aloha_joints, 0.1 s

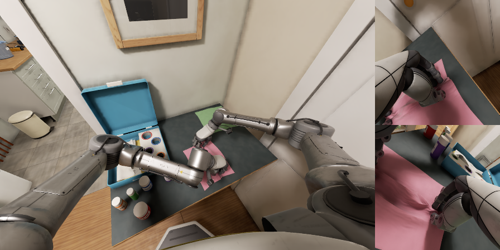R joints 44 55 -58 103 98 -61 -60, 547 -194 20, 0 1 -100, -22 98 1, 12, tips 17 40 131, 24 66 134, 6 70 134, -11 70 131. L joints 64 11 -98 108 27 -50 51, 373 -224 19, 0 -1 -100, -21 98 -1, 17, tips 16 -35 134, 25 -68 135, 7 -69 135, -11 -67 131. Torso joints 813. Base. Head -12 46. Camera 135 -19 662, 68 -14 -72, -20 -98 0
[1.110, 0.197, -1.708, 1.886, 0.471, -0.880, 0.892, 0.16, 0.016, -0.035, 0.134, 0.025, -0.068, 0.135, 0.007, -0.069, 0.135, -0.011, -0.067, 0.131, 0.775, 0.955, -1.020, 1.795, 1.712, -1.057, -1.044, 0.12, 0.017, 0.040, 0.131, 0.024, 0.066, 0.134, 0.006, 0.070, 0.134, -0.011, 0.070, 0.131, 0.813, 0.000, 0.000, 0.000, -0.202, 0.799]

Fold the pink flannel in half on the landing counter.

[1.110, 0.197, -1.708, 1.886, 0.471, -0.880, 0.892, 0.20, 0.015, -0.032, 0.135, 0.024, -0.069, 0.136, 0.007, -0.068, 0.135, -0.011, -0.069, 0.131, 0.776, 0.951, -1.023, 1.801, 1.705, -1.054, -1.034, 0.01, 0.016, 0.046, 0.130, 0.024, 0.062, 0.133, 0.006, 0.066, 0.134, -0.011, 0.066, 0.131, 0.813, 0.000, 0.000, 0.000, -0.203, 0.799]
